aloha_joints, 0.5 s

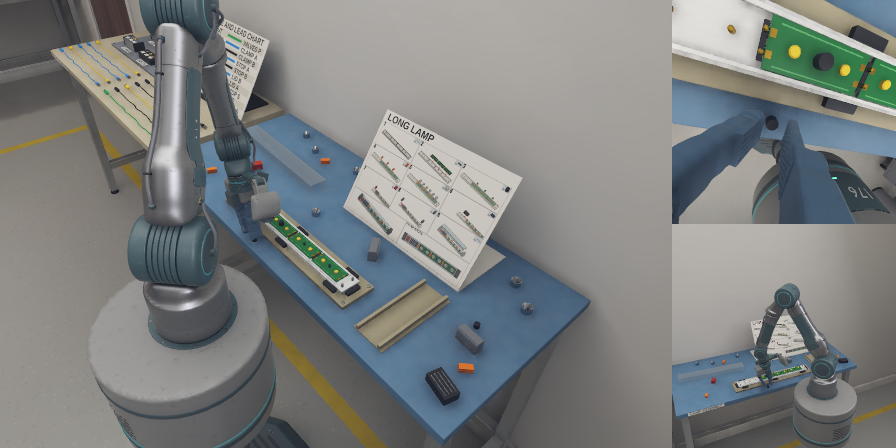R joints -41 27 136 -19 28 -118, 307 190 33, -1 -21 -98, -6 -98 21, 23. Torso joints 200. Base. Camera -191 -643 853, 53 56 -64, 73 -68 1
[-0.716, 0.464, 2.369, -0.339, 0.481, -2.053, 0.25, 0.200, 0.000, 0.000, 0.000]

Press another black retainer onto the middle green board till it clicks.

[-0.712, 0.466, 2.366, -0.339, 0.482, -2.056, 0.25, 0.200, 0.000, 0.000, 0.000]
